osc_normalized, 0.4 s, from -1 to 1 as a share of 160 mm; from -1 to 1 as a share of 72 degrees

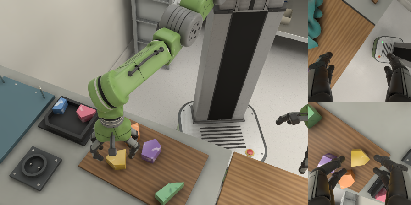R 477 -509 73, 3 -4 -100, 5 -100 4, 68, tips 18 -42 146, 18 42 147, -18 43 147, -18 -42 147. L 514 -17 126, 1 -16 -99, -99 -10 1, 126, tips 18 74 147, 18 -74 147, -18 -74 147, -18 74 147. Base. Camera 919 -421 852, -62 3 -79, 5 100 0

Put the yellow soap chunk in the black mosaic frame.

[0.010, 0.012, -0.036, 0.024, 0.026, -0.014, -0.08, 0.000, 0.000, 0.000, 0.000, 0.000, 0.000, 0.000, 0.000, 0.000, 0.000, 0.000, 0.000, -0.005, 0.002, 0.002, 0.000, 0.000, 0.000, -1.00, 0.000, 0.000, 0.000, 0.000, 0.000, 0.000, 0.000, 0.000, 0.000, 0.000, 0.000, 0.000, 0.000, 0.000, 0.000]
